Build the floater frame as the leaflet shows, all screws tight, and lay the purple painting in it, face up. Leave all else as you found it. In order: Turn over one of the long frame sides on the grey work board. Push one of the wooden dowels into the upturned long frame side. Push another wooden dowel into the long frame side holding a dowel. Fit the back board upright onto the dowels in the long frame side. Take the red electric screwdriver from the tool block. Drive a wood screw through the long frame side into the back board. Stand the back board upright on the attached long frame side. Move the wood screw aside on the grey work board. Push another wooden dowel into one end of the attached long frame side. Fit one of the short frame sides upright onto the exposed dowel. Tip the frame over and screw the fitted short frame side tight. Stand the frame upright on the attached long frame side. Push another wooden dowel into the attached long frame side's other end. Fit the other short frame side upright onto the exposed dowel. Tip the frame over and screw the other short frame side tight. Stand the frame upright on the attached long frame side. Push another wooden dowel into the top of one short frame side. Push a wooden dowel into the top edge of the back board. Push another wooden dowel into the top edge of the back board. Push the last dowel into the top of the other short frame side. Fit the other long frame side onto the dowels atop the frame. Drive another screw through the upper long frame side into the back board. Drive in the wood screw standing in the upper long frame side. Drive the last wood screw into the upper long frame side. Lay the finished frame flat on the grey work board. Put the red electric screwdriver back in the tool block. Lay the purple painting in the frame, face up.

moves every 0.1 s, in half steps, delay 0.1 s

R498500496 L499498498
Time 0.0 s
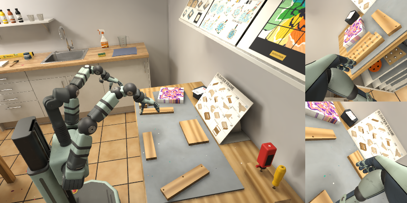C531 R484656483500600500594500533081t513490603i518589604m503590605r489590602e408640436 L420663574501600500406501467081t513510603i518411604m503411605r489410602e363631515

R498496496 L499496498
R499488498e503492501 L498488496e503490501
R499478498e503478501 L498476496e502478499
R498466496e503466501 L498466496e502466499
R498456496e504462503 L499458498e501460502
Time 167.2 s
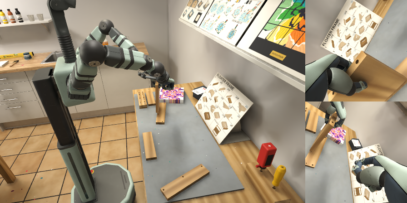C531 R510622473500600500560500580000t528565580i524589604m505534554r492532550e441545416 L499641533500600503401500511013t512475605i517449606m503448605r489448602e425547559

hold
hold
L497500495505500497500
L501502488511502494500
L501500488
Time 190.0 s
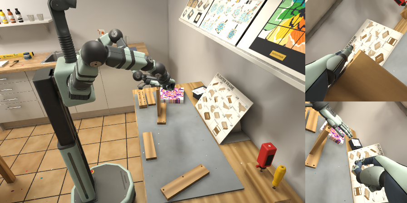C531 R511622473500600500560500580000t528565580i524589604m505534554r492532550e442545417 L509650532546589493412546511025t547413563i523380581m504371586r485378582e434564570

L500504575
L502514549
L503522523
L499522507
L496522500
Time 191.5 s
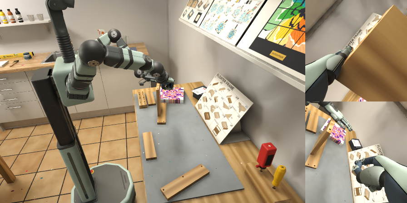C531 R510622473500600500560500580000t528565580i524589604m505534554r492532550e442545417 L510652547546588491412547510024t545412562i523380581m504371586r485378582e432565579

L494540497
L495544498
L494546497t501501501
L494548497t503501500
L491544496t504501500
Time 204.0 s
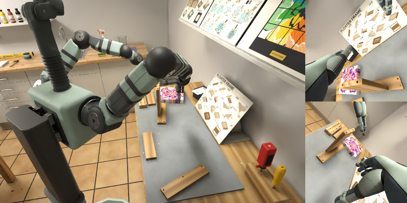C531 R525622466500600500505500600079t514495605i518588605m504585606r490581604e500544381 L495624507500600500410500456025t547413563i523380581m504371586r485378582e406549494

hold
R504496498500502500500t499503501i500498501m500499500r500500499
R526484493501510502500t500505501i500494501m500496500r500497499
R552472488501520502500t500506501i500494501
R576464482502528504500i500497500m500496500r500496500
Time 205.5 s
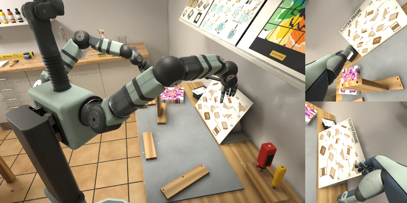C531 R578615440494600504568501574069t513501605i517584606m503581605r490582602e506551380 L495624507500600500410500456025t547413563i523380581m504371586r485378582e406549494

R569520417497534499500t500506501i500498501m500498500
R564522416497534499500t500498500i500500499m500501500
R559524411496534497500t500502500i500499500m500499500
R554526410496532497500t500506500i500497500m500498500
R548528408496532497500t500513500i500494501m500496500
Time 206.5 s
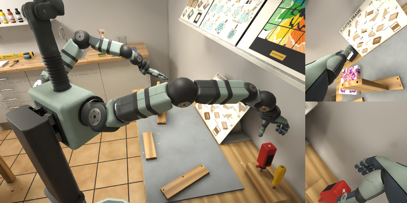C531 R608631393498600502597502523071t513498605i517581605m503582605r490582602e514567376 L495624507500600500410500456025t547413563i523380581m504371586r485378582e406549494

R514526445495516496500
R504512470498510496500
hold
R496496500500500500500
hold
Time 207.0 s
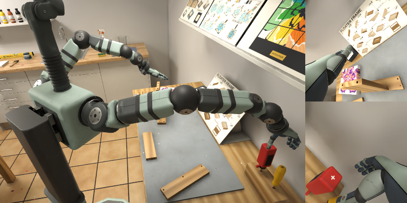C531 R611636383500600500599500512072t513497604i517582605m503582605r490582602e516572375 L495624507500600500410500456025t547413563i523380581m504371586r485378582e406549494

hold
R479506529500502500500
R466512555
R472506545500502500500e497490504
R486500517
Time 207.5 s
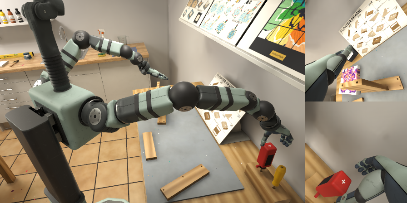C531 R608638390500600500599500512072t513497604i517582605m503582605r490582602e515570375 L495624507500600500410500456025t547413563i523380581m504371586r485378582e406549494

hold
R496498497
R496498497
R496504500
R496512500502500499500
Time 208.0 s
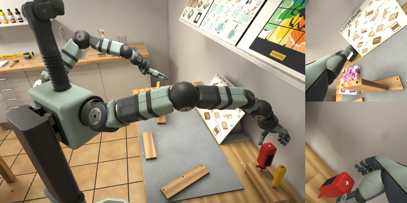C531 R608638391500600500599500511072t513497604i517582605m503582605r490582602e515570375 L495624507500600500410500456025t547413563i523380581m504371586r485378582e406549494

R496524500
R496536497
R496542497
R496542497
R496540500
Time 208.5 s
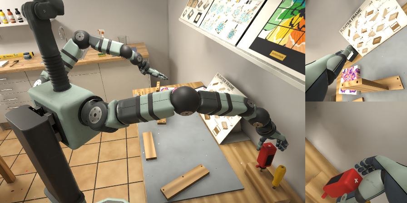C531 R608647391500600501599500511072t513497604i517582605m503582605r490582602e517574375 L495624507500600500410500456025t547413563i523380581m504371586r485378582e406549494

R495540498t500502500i500497500m500498500r499499500
R496532500t500505500i500494500m500495500r499496500
R495524498t500505500i500494500m500495500
Rt500505500i500494500m500495500r500496500
Rt500505500i500494500m500495500r500496500
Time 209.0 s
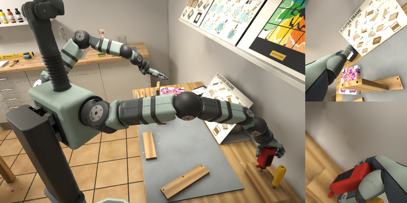C531 R608656391500600501599500511063t513502605i517576605m503577605r489578602e518579376 L495624507500600500410500456025t547413563i523380581m504371586r485378582e406549494

R496496500t500505500i500494500m500495500r500496500
Rt500505500i500494500m500495500r500495500
Rt500504500i500494500m500495500r500495500
Rt500504500i500495500m500495500r500495500
Rt500504500i500495500m500495500r500495500
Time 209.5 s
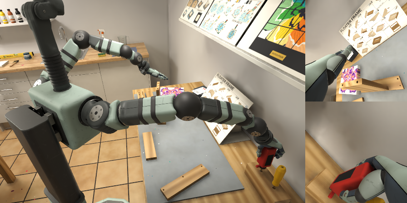C531 R608656391500600501599500511048t513508605i517567605m503570605r489572602e518579376 L495624507500600500410500456025t547413563i523380581m504371586r485378582e406549494

Rt500504500i500495500m500495500r500495500
Rt500504500i500496500m500495500r500495500
Rt500499500i500501500m500495500r500495500
Rm500495500r500495500
Rt500510499i500494499m500498499r500493500
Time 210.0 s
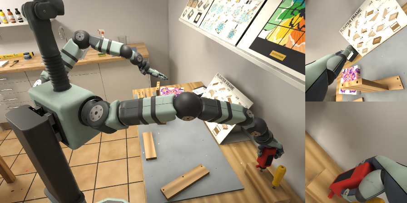C531 R608656391500600501599500511041t513510605i517564605m503564605r489564602e518579376 L495624507500600500410500456025t547413563i523380581m504371586r485378582e406549494

Rt503534491i500482496m500492497
Rt505550477i500472490m500487495r501492498
Rt506552472i499470488m501484494r501490497
Rt506552471i498467487m501482494
Rm500481494
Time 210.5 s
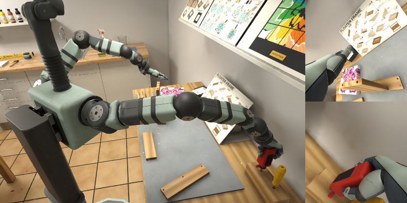C531 R608656391500600501599500511036t513514604i522562605m504563605r489561602e518579376 L495624507500600500410500456025t547413563i523380581m504371586r485378582e406549494

Rt506552470
R494496501
R495496503
hold
hold
hold
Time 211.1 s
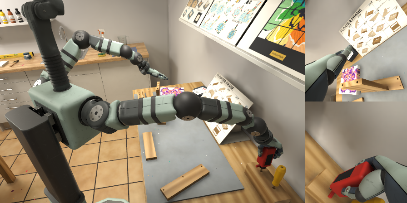C531 R608656391500600501599500511035t513514605i520562605m503563605r489560602e518579376 L495624507500600500410500456025t547413563i523380581m504371586r485378582e406549494

R496490500
R496484500
R496476500i497467486m501481493
R494470501
R493464499
R493456499
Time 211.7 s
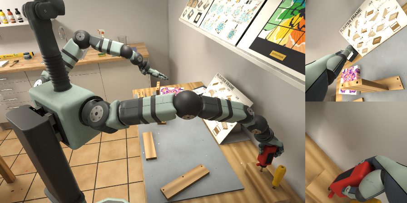C531 R608653392500600501599500511035t514515605i518562605m504563605r489560602e518577375 L495624507500600500410500456025t547413563i523380581m504371586r485378582e406549494

R495450498
R496446500
R495444498
R494442501
R493452499
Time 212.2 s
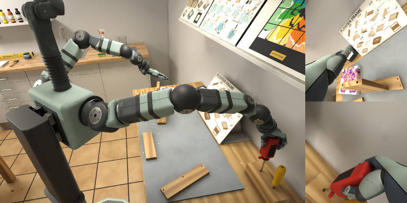C531 R608642392500600501599500511035t514515605i518562605m504563605r488560602e516571375 L495624507500600500410500456025t547413563i523380581m504371586r485378582e406549494

R496462500
R495478498
hold
hold
hold
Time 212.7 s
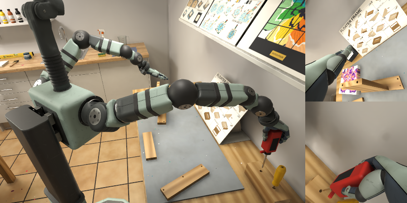C531 R608635392500600501599500511035t514515605i518562605m504563605r488560602e515568375 L495624507500600500410500456025t547413563i523380581m504371586r485378582e406549494

hold
Re507520496
hold
Re508526493
hold
Re508526498
